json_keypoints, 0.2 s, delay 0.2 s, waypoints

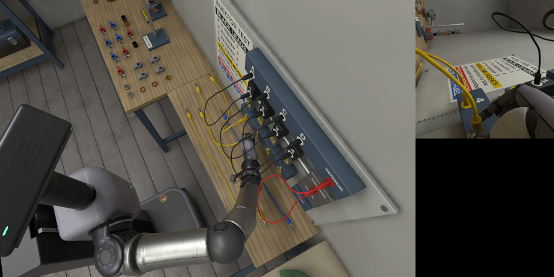R 583 26 948, 62 53 -59, 0 74 67, 5, tips 14 27 104, 13 53 105, 6 38 53, -8 36 47. Base. Camera 341 -255 1819, 10 38 -92, 89 -44 -8
{"arm": {"points": [509.2, -37.6, 1017.8, 583.1, 16.3, 939.1, 583.1, 35.1, 956.1], "thumb": [13.7, 27.4, 103.5], "index": [12.9, 53.3, 104.8], "middle": [5.9, 37.6, 52.7], "ring": [-8.3, 36.3, 46.8]}, "base": [0.0, 0.0, 0.000]}

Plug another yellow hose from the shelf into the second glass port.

{"arm": {"points": [477.1, -23.7, 1003.9, 570.7, 17.3, 939.8, 570.6, 36.1, 956.6], "thumb": [13.7, 27.9, 103.5], "index": [13.2, 51.3, 104.8], "ring": [-8.3, 36.3, 46.7]}, "base": [-0.2, 0.4, 0.000]}
